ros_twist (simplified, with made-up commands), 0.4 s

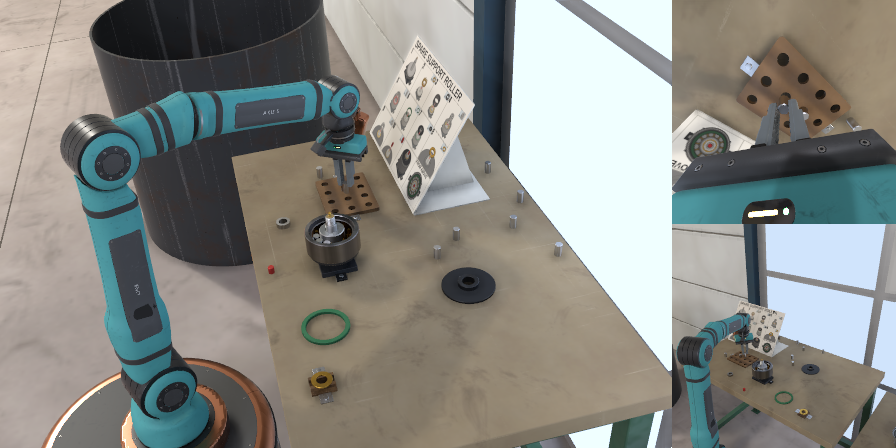R 581 247 68, 0 0 -100, -81 58 0, 14. Base. Camera 344 -1288 1063, 10 80 -59, 98 -20 -10

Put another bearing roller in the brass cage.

twist: {linear: {x: -0.073, y: -0.166, z: 0.106}, angular: {x: 0.01, y: 0.00, z: 0.07}}
gripper: {position: 0.000}
cmd_vel: {linear: {x: 0.000, y: 0.000}, angular: {z: 0.000}}
